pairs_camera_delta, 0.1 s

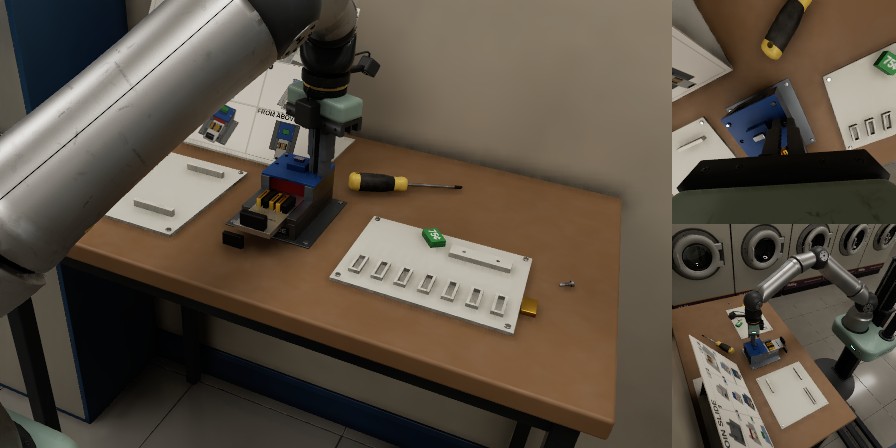R -25 -89 969, -7 85 52, 73 40 -55, 8. Camera 513, 7 -85 -52

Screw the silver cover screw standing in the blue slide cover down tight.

position x=+0 y=+0 z=-1 rotation rx=-0.1 ry=+0.9 rz=+0.5 grip=-8
